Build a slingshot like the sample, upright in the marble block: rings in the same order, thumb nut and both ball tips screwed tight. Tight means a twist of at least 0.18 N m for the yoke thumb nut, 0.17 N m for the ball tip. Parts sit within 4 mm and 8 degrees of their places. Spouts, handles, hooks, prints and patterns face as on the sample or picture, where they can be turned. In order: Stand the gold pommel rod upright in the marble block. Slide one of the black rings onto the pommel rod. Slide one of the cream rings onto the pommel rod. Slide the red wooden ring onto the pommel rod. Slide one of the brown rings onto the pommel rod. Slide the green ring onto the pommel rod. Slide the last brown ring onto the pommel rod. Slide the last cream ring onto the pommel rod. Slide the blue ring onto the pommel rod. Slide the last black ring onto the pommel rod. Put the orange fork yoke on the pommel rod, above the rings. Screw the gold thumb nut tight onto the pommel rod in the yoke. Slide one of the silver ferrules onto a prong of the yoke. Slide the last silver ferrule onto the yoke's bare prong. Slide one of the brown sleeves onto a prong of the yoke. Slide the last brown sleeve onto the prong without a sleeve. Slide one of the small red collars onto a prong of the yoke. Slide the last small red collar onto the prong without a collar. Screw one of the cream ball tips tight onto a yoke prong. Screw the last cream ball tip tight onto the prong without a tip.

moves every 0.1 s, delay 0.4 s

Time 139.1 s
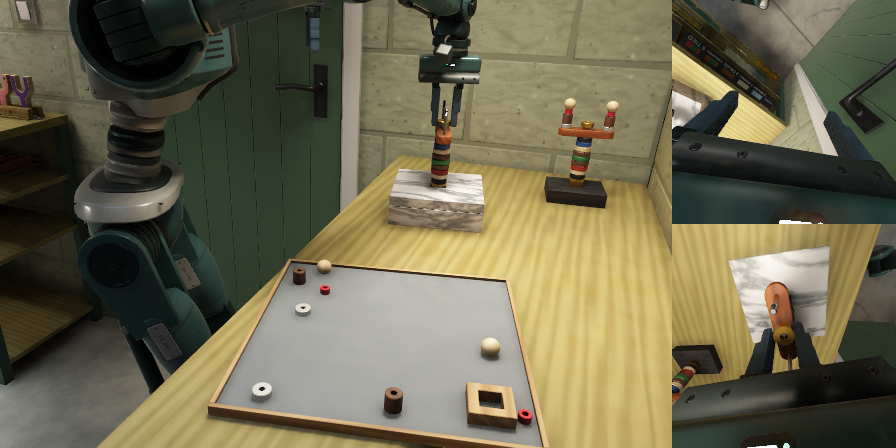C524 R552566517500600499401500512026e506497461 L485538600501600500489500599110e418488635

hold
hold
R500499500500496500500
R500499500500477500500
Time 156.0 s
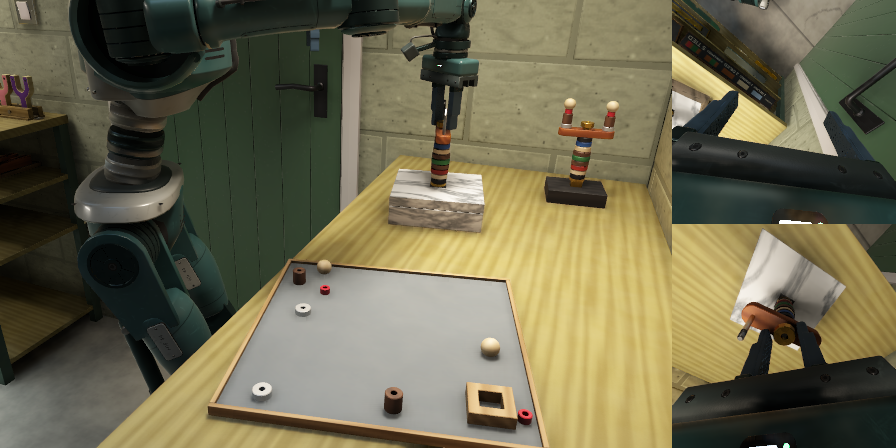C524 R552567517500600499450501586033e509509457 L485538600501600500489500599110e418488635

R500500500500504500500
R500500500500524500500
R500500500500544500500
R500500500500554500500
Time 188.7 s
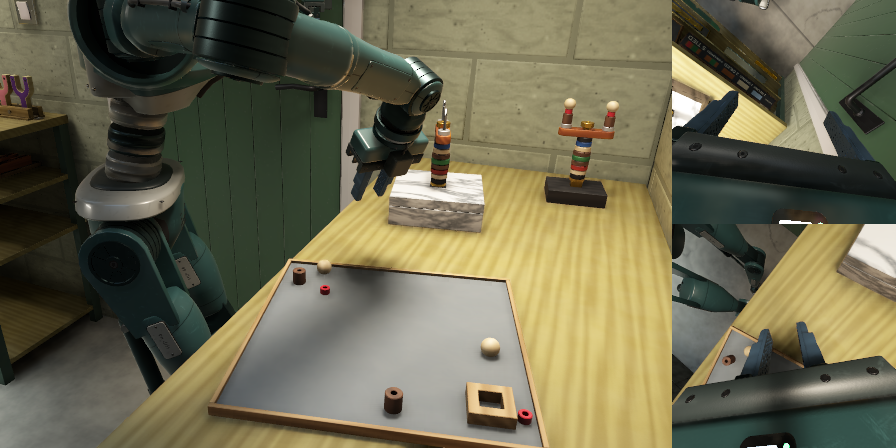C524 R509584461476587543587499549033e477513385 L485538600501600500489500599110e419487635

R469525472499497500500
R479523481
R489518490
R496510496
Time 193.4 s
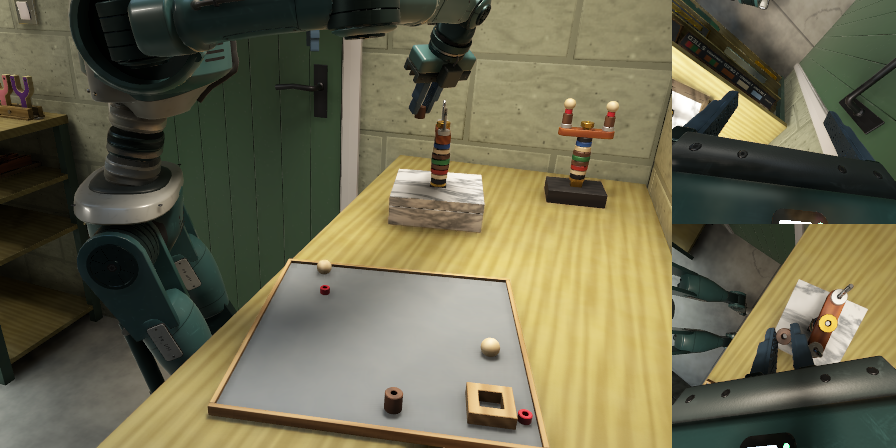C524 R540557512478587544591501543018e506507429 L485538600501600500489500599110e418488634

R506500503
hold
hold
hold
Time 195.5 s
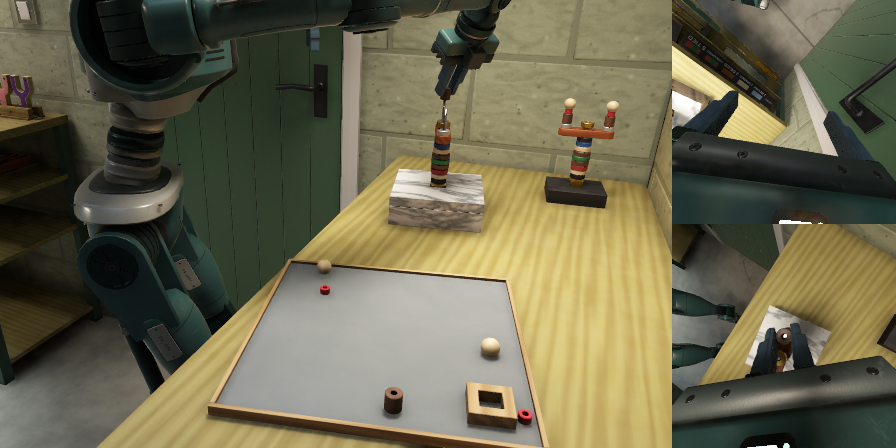C524 R553553528480587545592500540018e509508454 L485538600501600500489500599110e418488634

hold
R501503499502500501500
R501507498503501501500
R501510498
R500512500
R499513501499499500500
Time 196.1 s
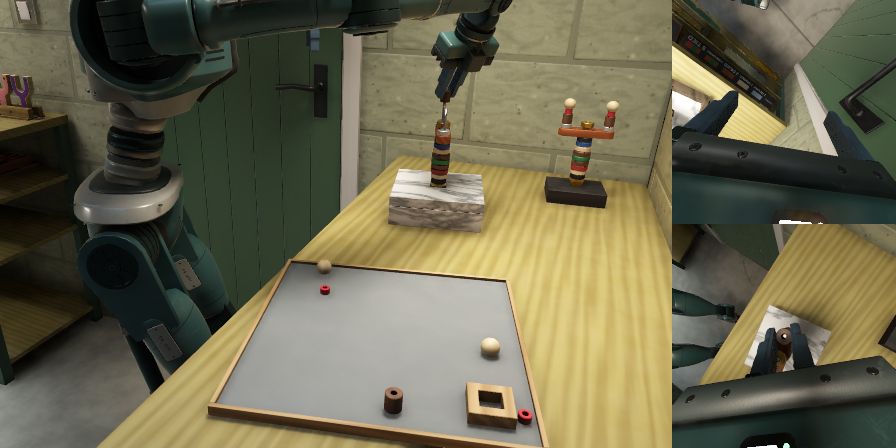C524 R553554528480587545592500540018e509508454 L485538600501600500489500599110e418488634

R499511501498499499500
R500509501498500499500
R500508501
R500507500499500500500
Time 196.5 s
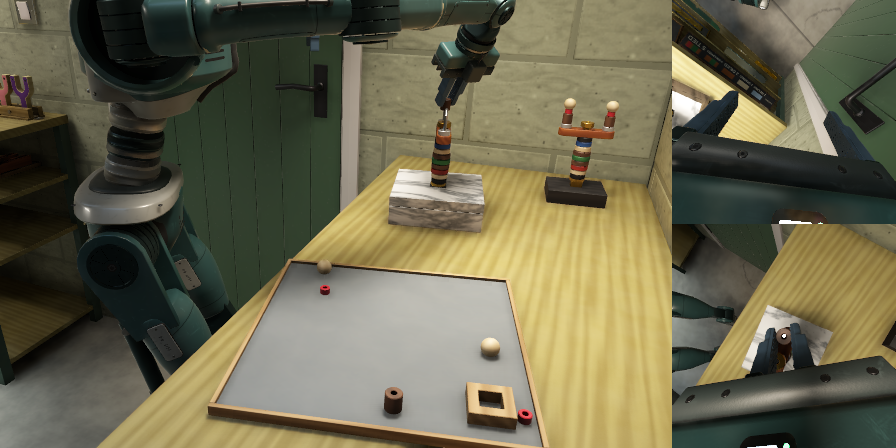C524 R553558528480586547592500539018e509511452 L485538600501600500489500599110e418488634

R500505500
R500503500
hold
hold
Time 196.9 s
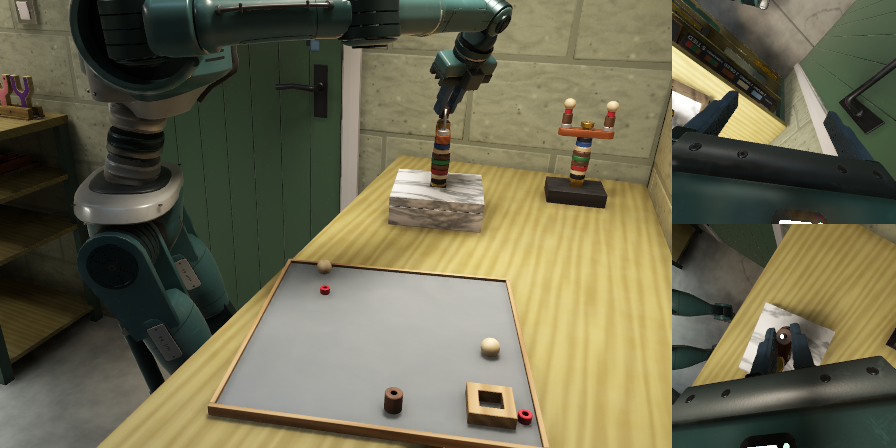C524 R553562528480587545592500540018e509512453 L485538600501600500489500599110e418488634

R500502500500500500511
hold
hold
R500499500
hold
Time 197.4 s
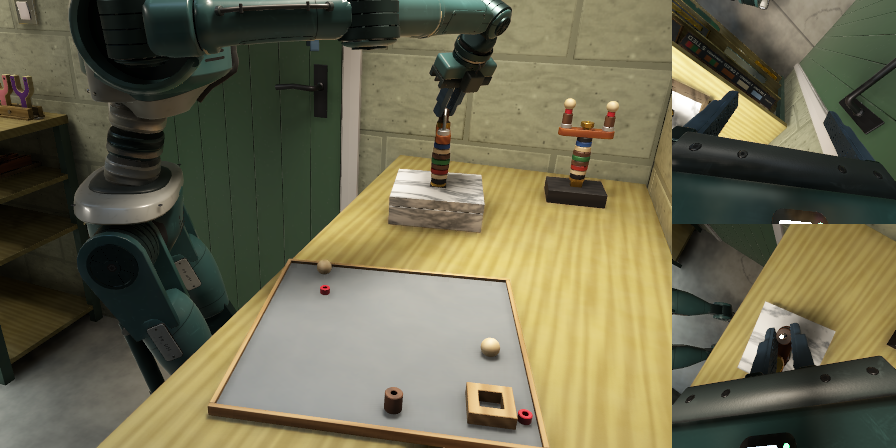C524 R553563528480587545592500540018e509513453 L485538600501600500489500599110e418488634

hold
R500500500
hold
hold
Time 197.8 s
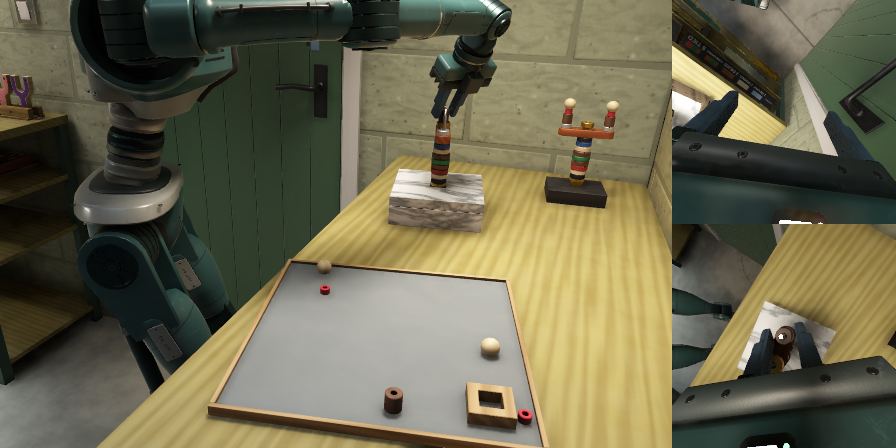C524 R553563528480587545592500540029e509513453 L485538600501600500489500599110e418488634

R502490494
R505479488
R506470478
R505468469e498480478
R499478458
R492491451500500500503
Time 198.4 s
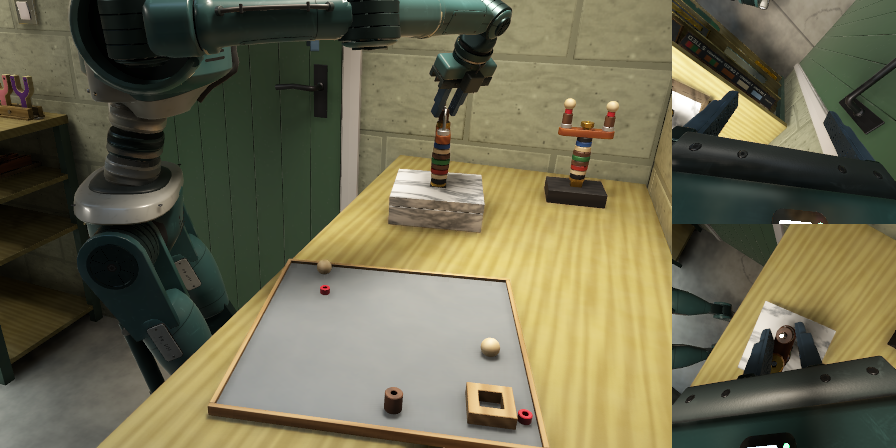C524 R554562527480587545592500540029e509512452 L485538600501600500489500599110e418488634

R488501448
R487505448
R486508449
R486509449
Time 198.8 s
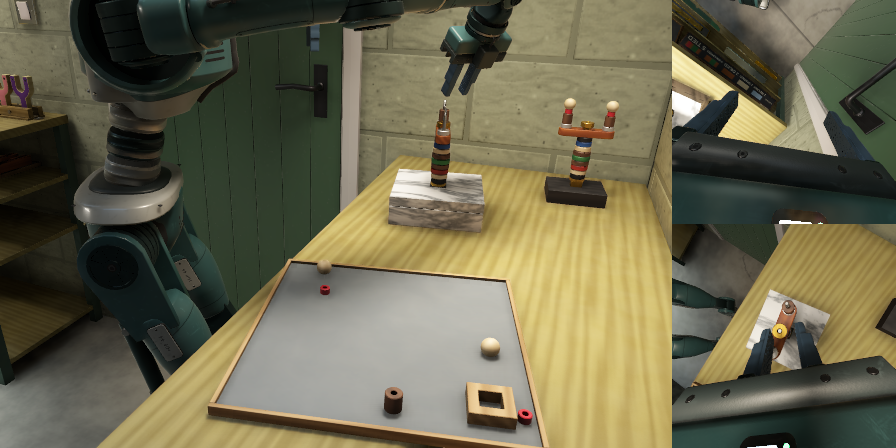C524 R555550514481587545592500540029e508505442 L485538600501600500489500599110e418488634

R486510449
R486511450e478502462
R486512449
R486512450
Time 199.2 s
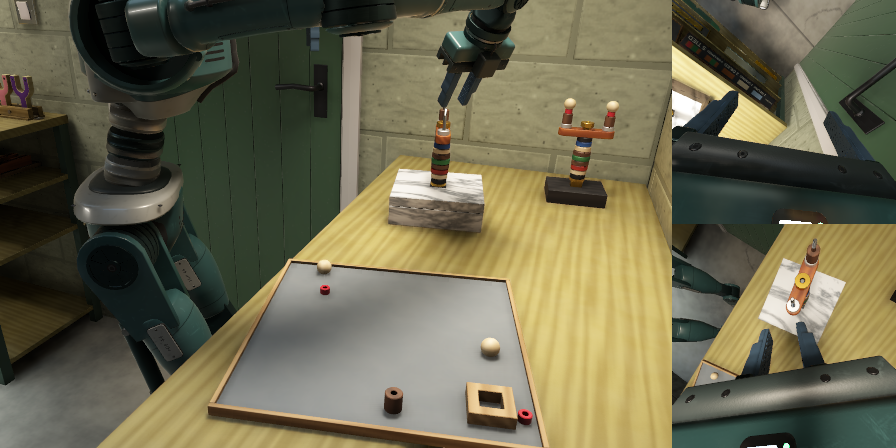C524 R549552492481587545592499540032e503506419 L485538600501600500489500599110e418488634

R486514449
R486515450
R486515451
R486515451
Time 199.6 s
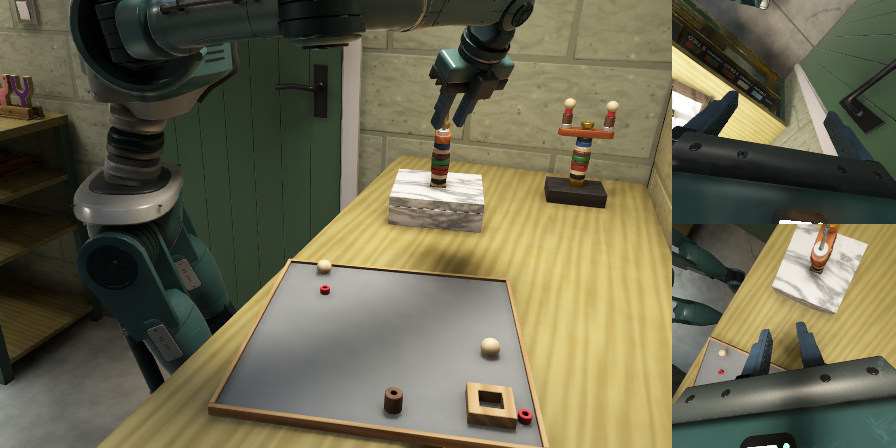C524 R542556470481587546592499540032e493508401 L485538600501600500489500599110e418488634

R487516451
R487517451
R487518451e475504485
R486518452e479501488
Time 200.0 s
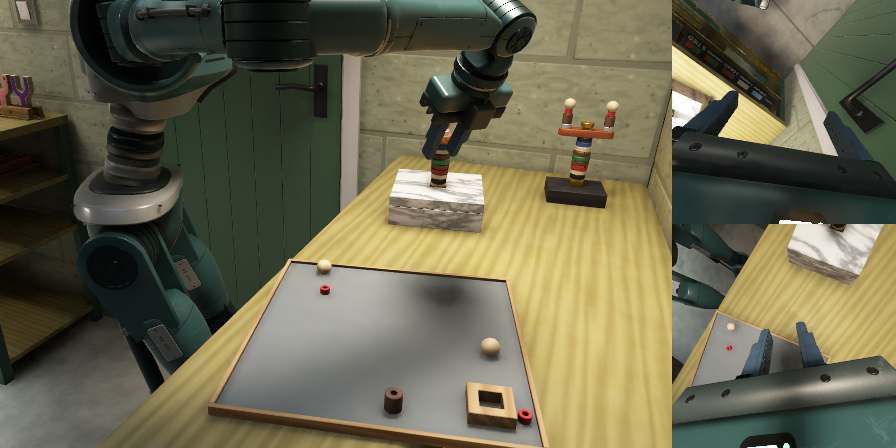C524 R536562449481587546592500540032e481512389 L485538600501600500489500599110e418488634

R487519452e480504489
R487520451
R487521452
R487521453
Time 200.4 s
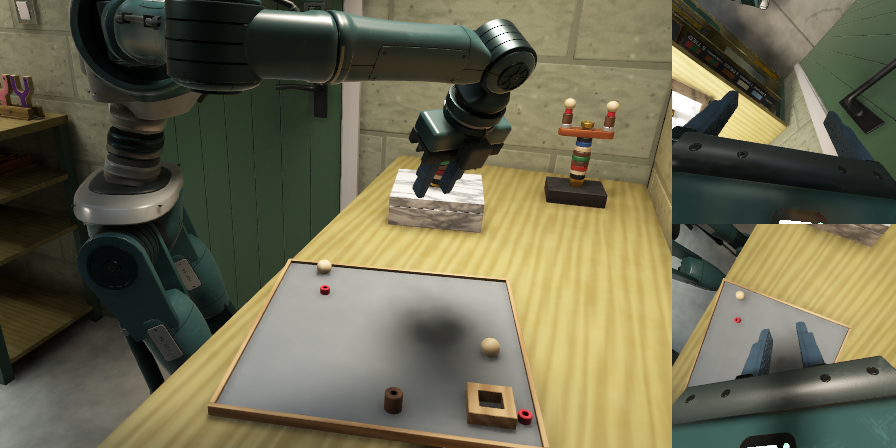C524 R530570427480587546592500540032e469515381 L485538600501600500489500599110e418488634

R487522453
R487523452
R487524454
R488525455
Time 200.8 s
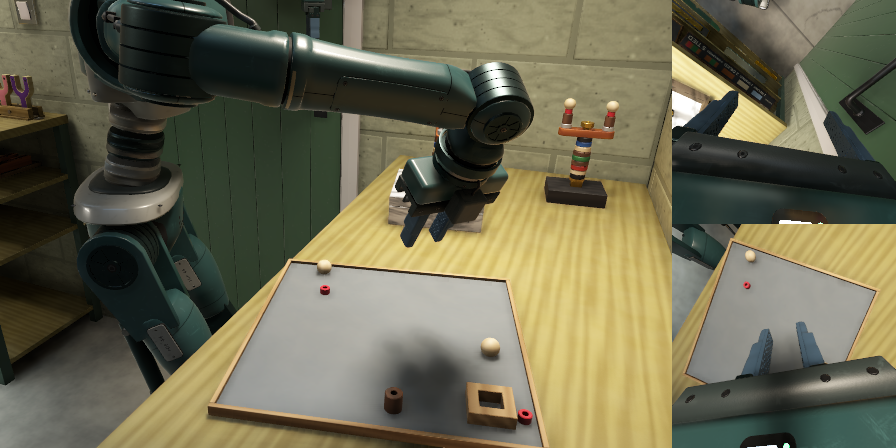C524 R524578407480587546592500540032e461517377 L485538600501600500489500599110e418488634

R489527459
R490528465
R494524477
R497518488
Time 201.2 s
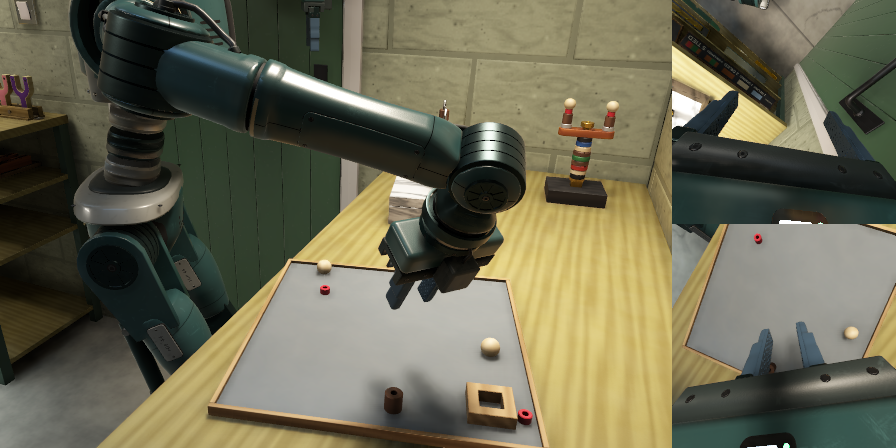C524 R518588386480586546592500540032e458520376 L485538600501600500489500599110e418488634

R499510495
R500503499499500500500
hold
hold
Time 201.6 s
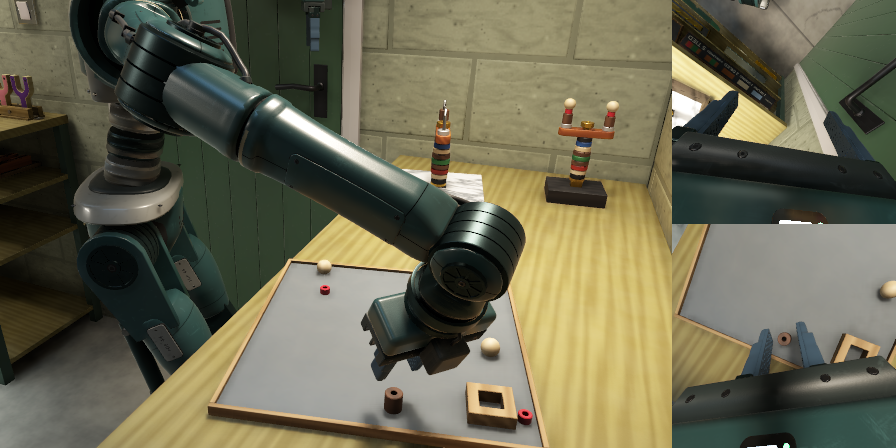C524 R513599372480586547592500540032e462524378 L485538600501600500489500599110e418488634

R500506500
R500513500
R500513501
R500509501
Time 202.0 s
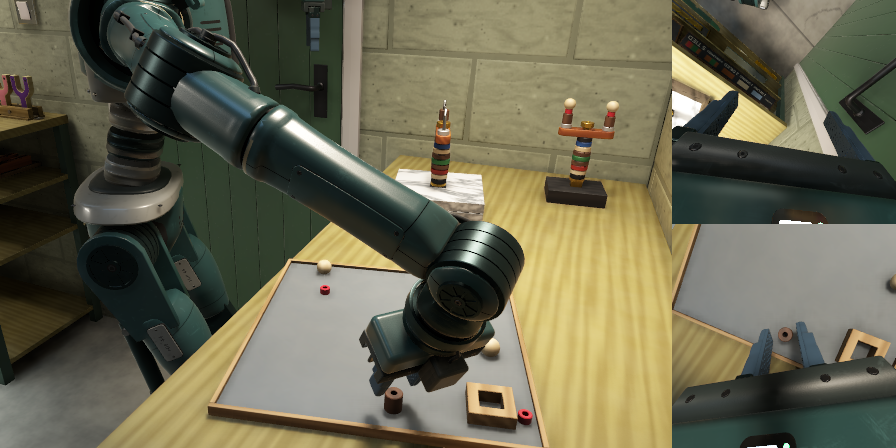C524 R513601371480587546592500540032e464525378 L485538600501600500489500599110e418488634

R500505500
hold
hold
hold
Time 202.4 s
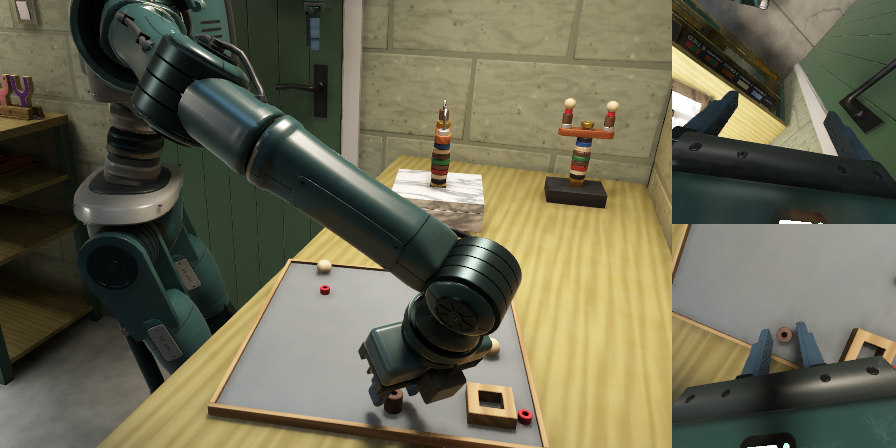C524 R513605371480587546592501540032e465527379 L486538600501600500489500599110e418488634

R500499500500500500468
hold
R500500500
hold
hold
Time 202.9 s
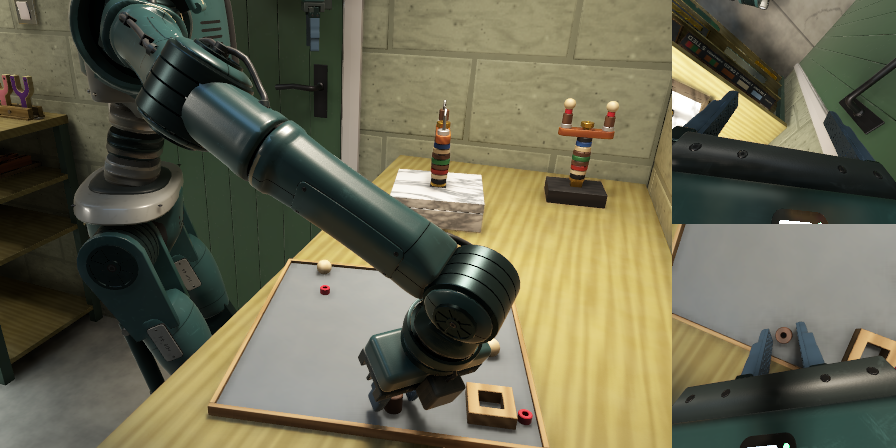C524 R513607371480587546592500540032e465527379 L485538600501600500489500599110e418488634

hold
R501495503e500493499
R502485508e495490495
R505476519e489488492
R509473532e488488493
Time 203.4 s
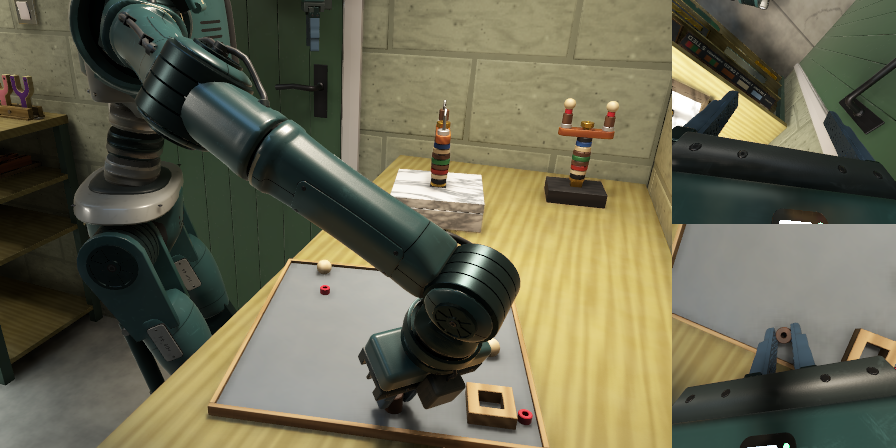C524 R513606371480587546592500540019e465527379 L485538600501600500489500599110e418488634

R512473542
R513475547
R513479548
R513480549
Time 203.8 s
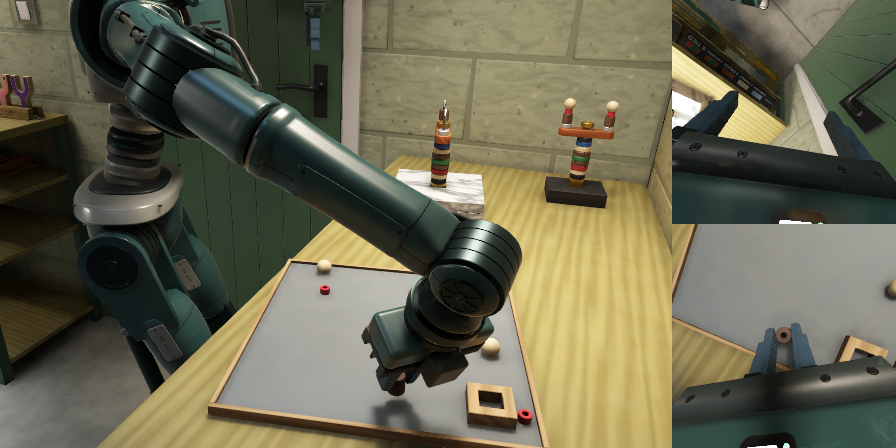C524 R514601375480587546592500540019e463523378 L485538600501600500489500599110e418488634

R514480550
R514481549
R514482549
R513481550e518494508
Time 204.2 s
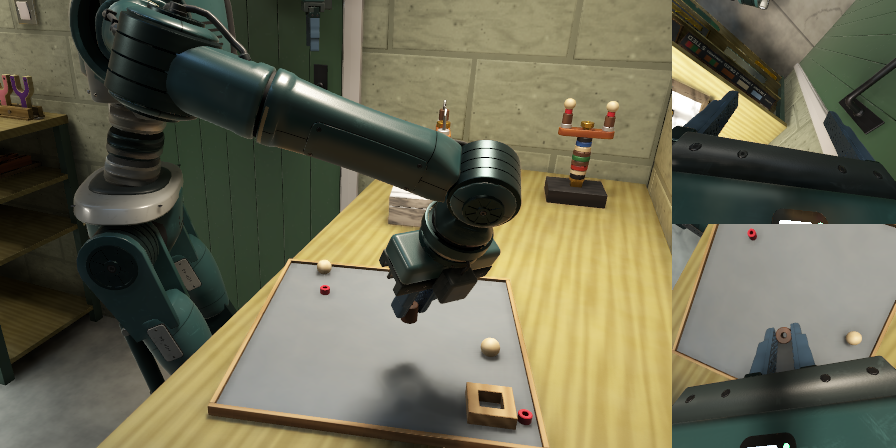C524 R520591394480587545592501540019e460520376 L485538600501600500489500599110e418488634

R513481550e521493512
R514481550e523492514
R513482549
R514481549
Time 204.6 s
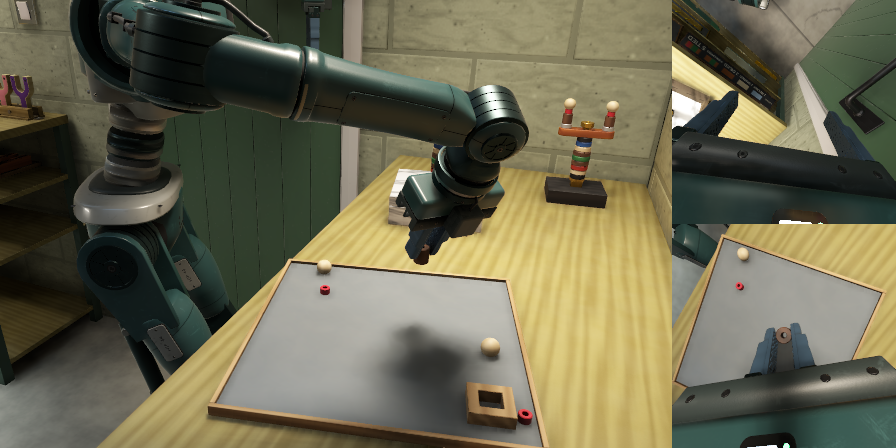C524 R526582415480587545592500540018e465519379 L485538600501600500489500599110e418488634

R514481550
R513481549
R514481550e527490526
R514481550e526490528
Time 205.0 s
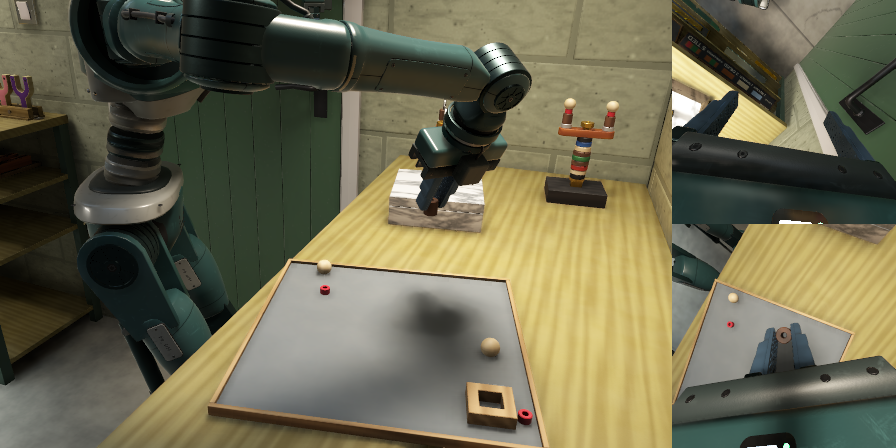C524 R532574437480587545592501540018e475515384 L485538600501600500489500599110e418488635

R514481550e524489530
R514481549
R514481549
R513482550
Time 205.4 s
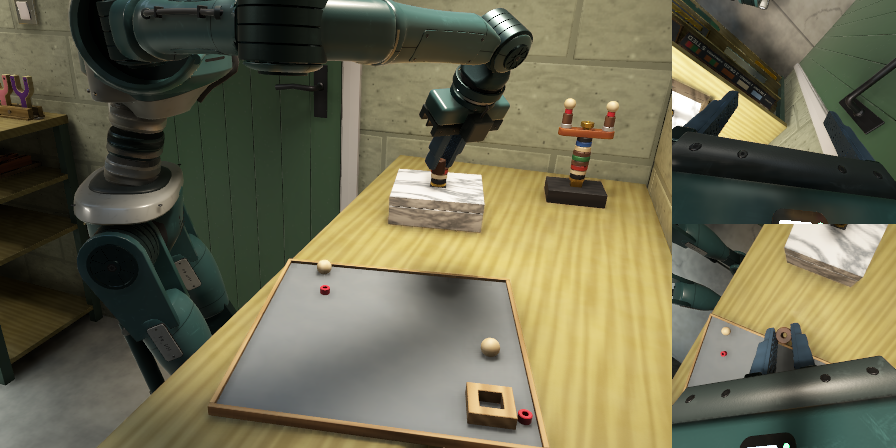C524 R538566458480587545592500540018e487512394 L485538600501600500489500599110e418488634

R513483548
R513484547
R511488539
R508494528
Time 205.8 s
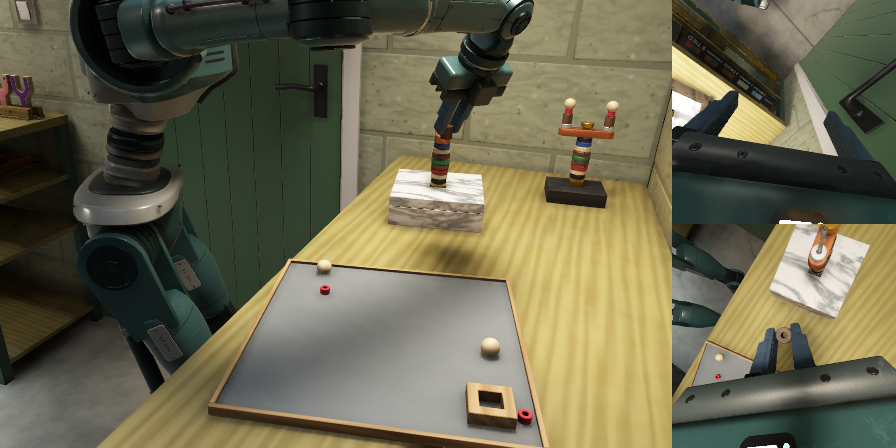C524 R545558479480587545592501540018e497508409 L485538600501600500489500599110e418488634

R504499515
R501500506
hold
hold
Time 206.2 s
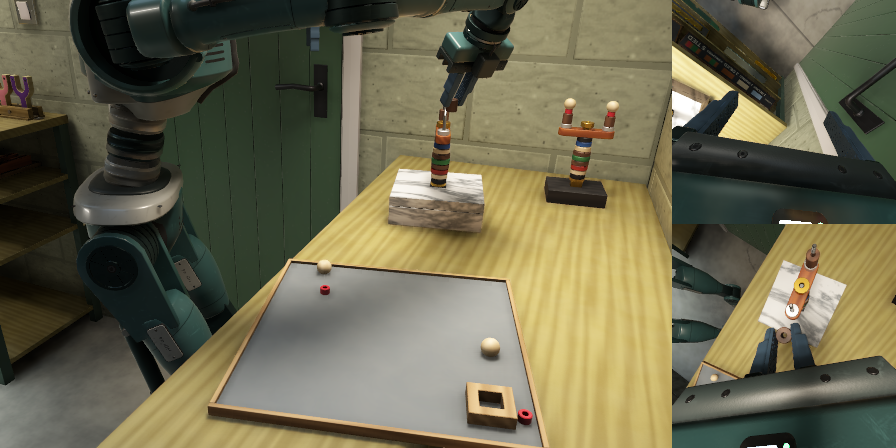C524 R550551499480587545592500540018e505506426 L485538600501600500489500599110e418488634

hold
R498501505
R495502511
R494503512
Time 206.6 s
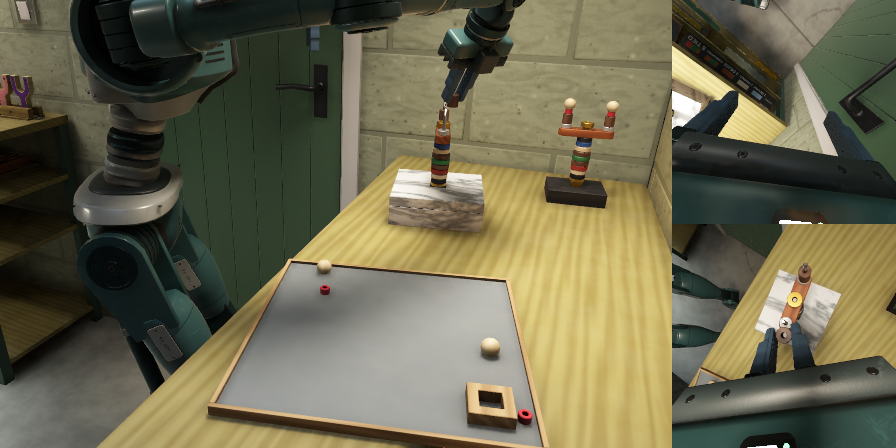C524 R552551503481587545592500540018e506506430 L485538600501600500489500599110e418488634

R496503508
R498505503e500500500
R500507501
R500505500
R500502500
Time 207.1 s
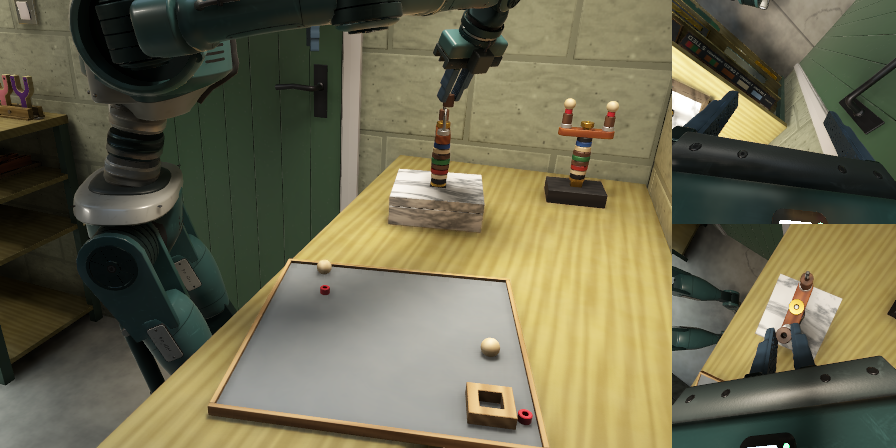C524 R550551507481587545592500540018e506506431 L485538600501600500489500599110e418488634

hold
hold
R501503499502500501500
R501506499504500502500
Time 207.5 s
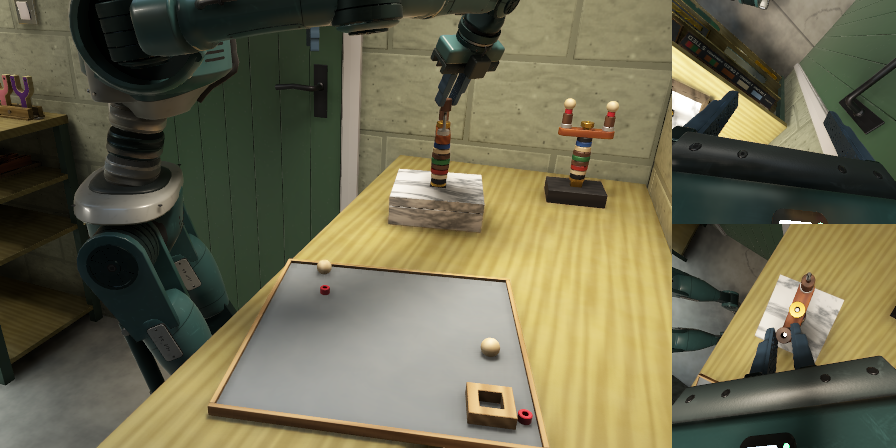C524 R550554507480587545592500540018e507506431 L485538600501600500489500599110e418488634

R500510499
R500512499
R500513500499500499500
R500511501498500499500
R499509501497500499500
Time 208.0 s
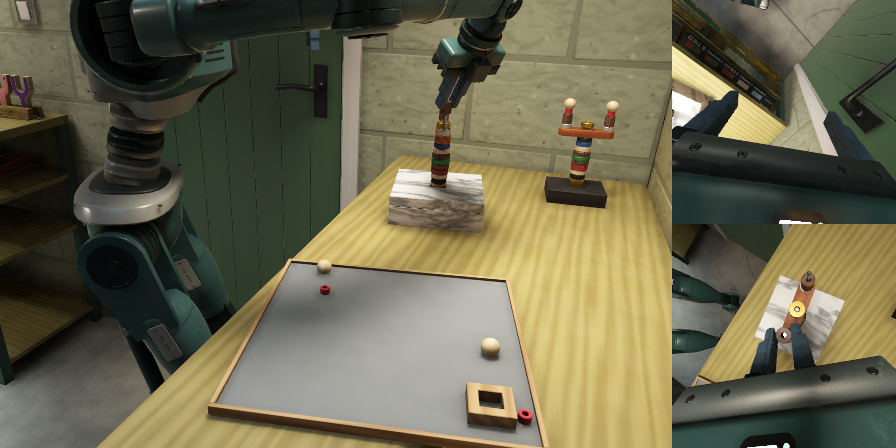C524 R550555507479586547592500540018e507508430 L485538600501600500489500599110e418488634

R500508501
R500506501
R500505500
hold
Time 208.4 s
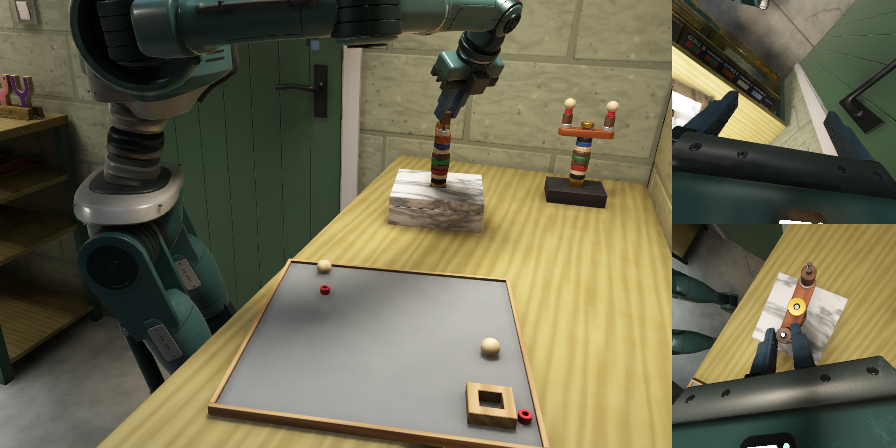C524 R550560507480586547592500540018e507510430 L485538600501600500489500599110e418488634

R500502500
hold
hold
hold
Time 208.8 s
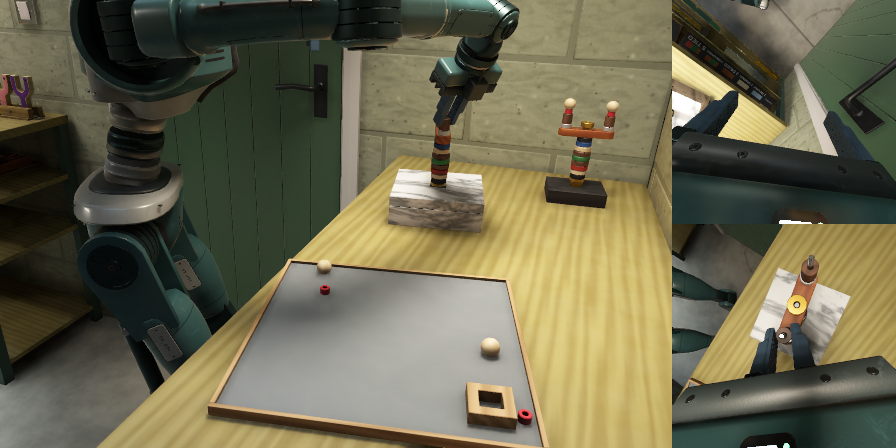C524 R550563507480587545592500540018e507511431 L485538600501600500489500599110e418488634

R500502500500500500511
hold
hold
hold
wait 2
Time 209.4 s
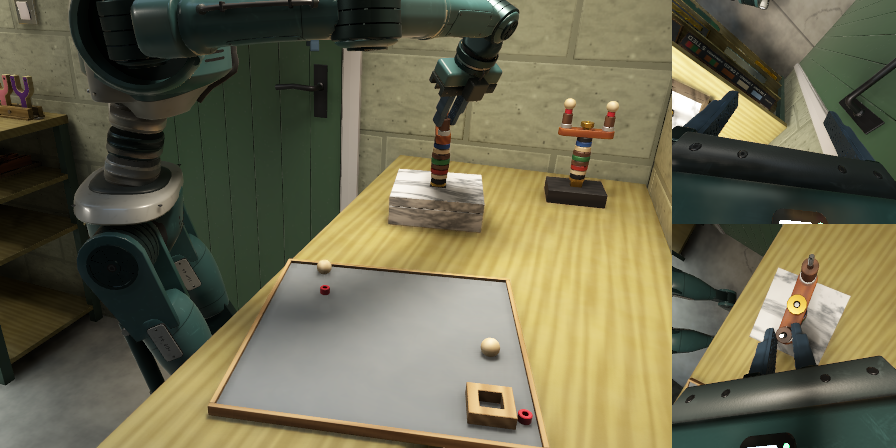C524 R550563507480587545592500540025e507511431 L485538600501600500489500599110e418488634

hold
R504494491
R507490480
R501493467e493495476
R492501458e488496464
R482509456
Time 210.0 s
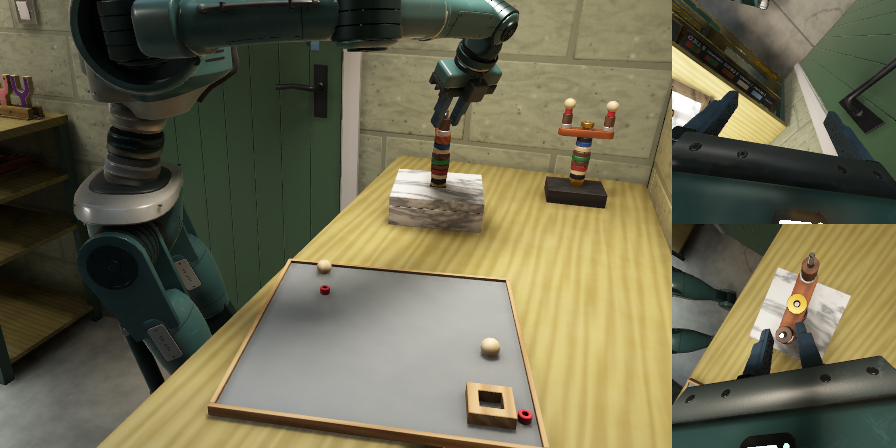C524 R550563507480587545592500540029e507511431 L485538600501600500489500599110e418488634

R474516459500500500497
R470520462
R469522463
R468523464
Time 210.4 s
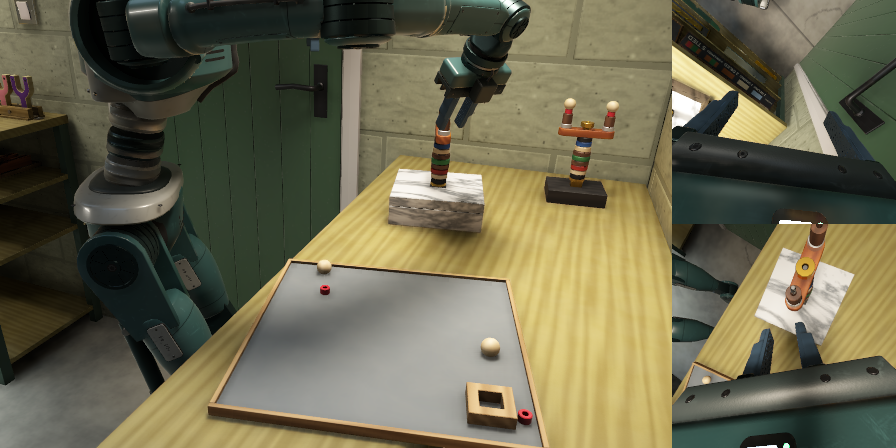C524 R548561492480587546592500540029e504509421 L485538600501600500489500599110e418488634

R468523464
R468522465
R468523465
R468523464e467505472
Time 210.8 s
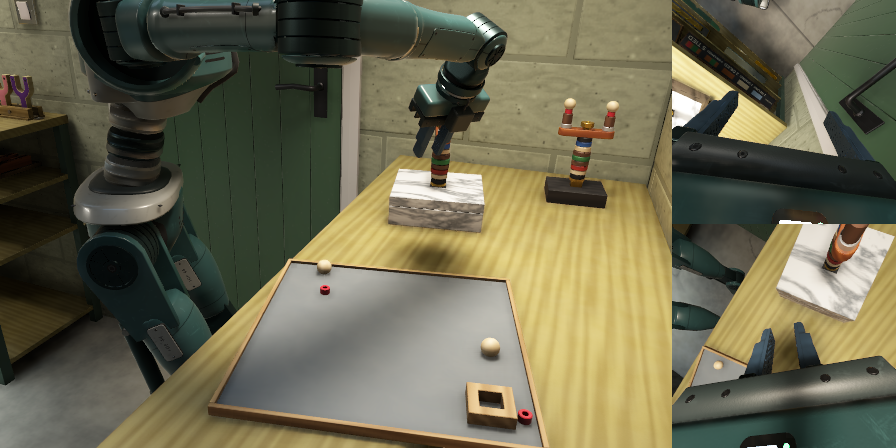C524 R535570476481587546592499540026e494512402 L485538600501600500489500599110e418488634

R468523464
R468523465
R467524465
R468524465
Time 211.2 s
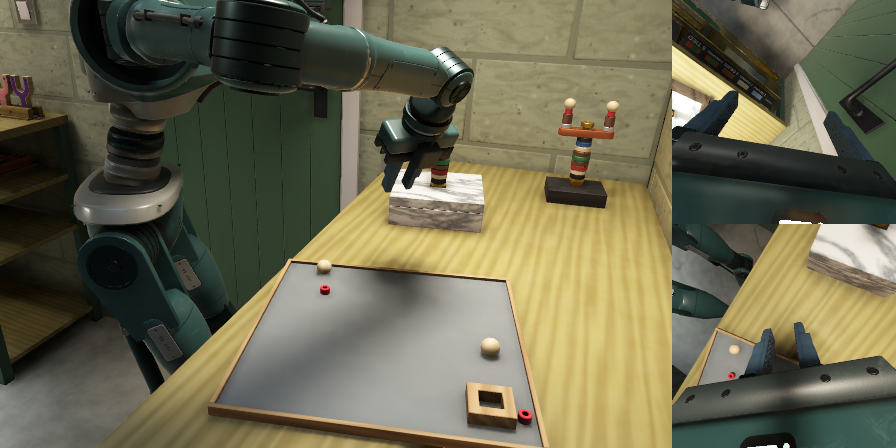C524 R521580461481587546592500540026e480517388 L485538600501600500489500599110e418488634

R469525466
R472526469
R477527474
R484524483
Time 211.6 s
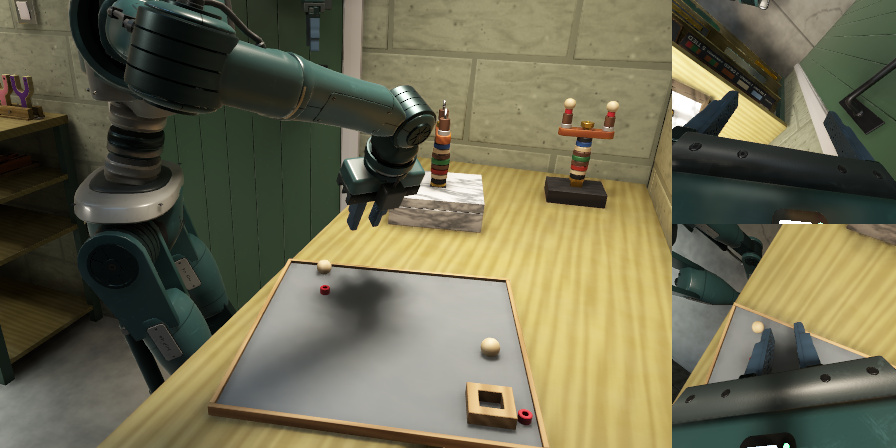C524 R507590446480587546592500540026e464519378 L485538600501600500489500599110e418488635

R492518491
R497510496
hold
hold
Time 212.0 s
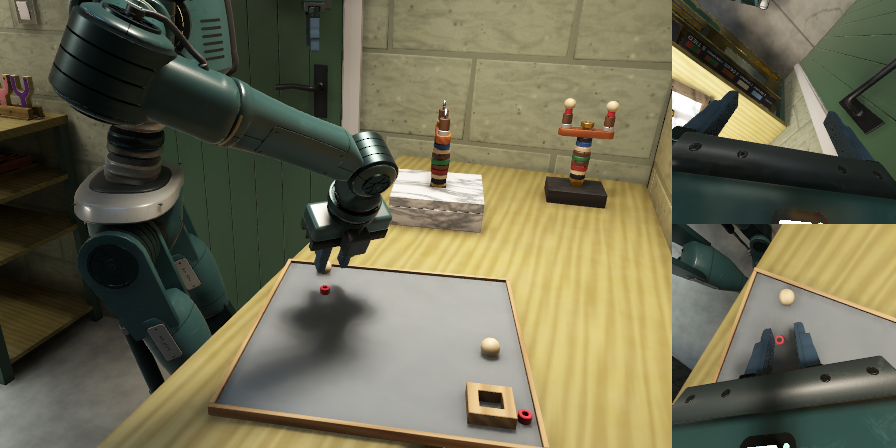C524 R495601434480586546592500540026e450520373 L485538600501600500489500599110e418488635

hold
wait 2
R500499501
hold
hold
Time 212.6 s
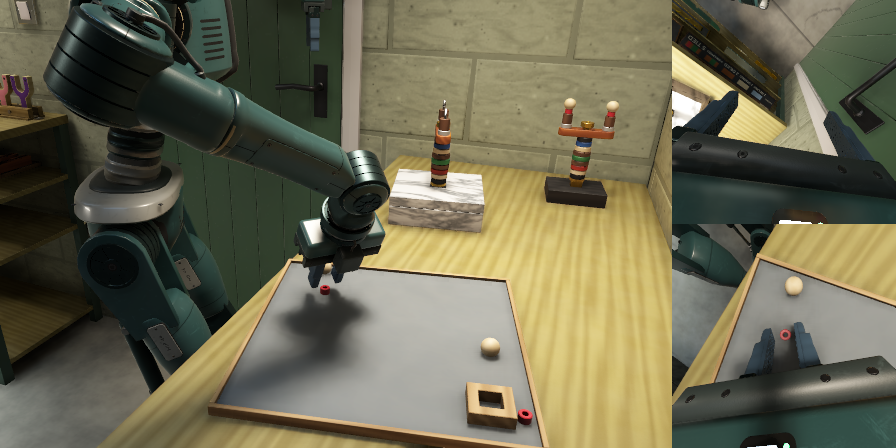C524 R494605432480587546592500540026e449520373 L485538600501600500489500599110e418488635

hold
R500504500
R500508500
R500509500
R500507500
hold
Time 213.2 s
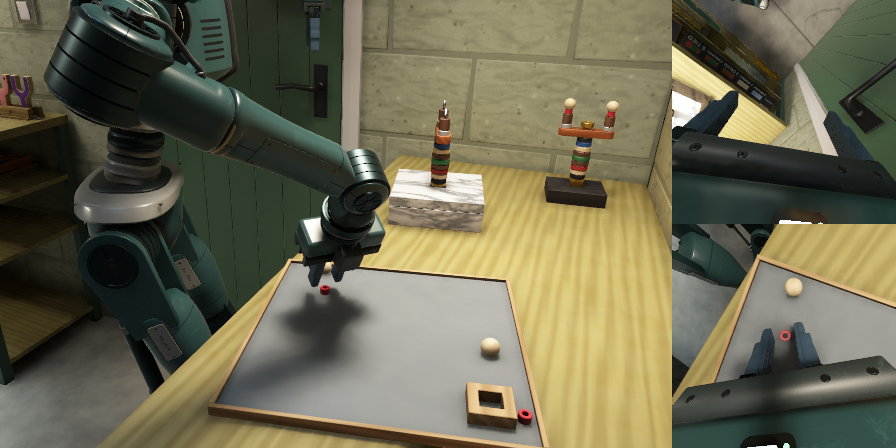C524 R494605432480587546592500540026e449520373 L485538600501600500489500599110e418488635

hold
hold
R500500500499500500474
hold
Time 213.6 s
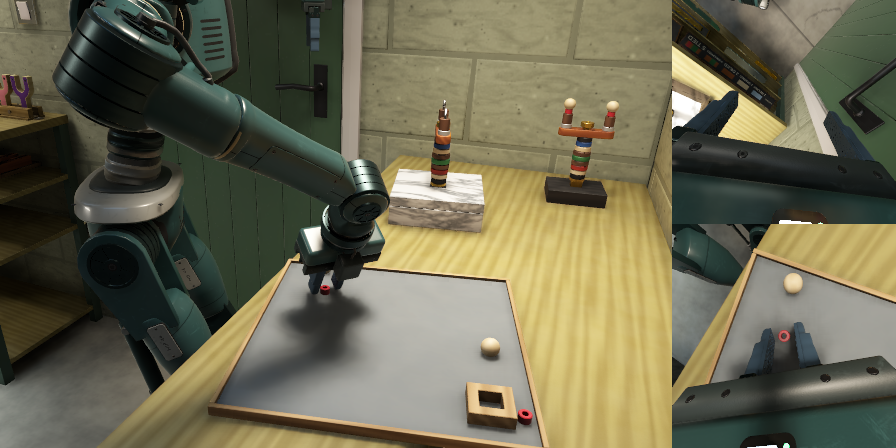C524 R494608433480587546592500540026e451521374 L485538600501600500489500599110e418488635

R500500500500500500500
hold
hold
hold
R501494502
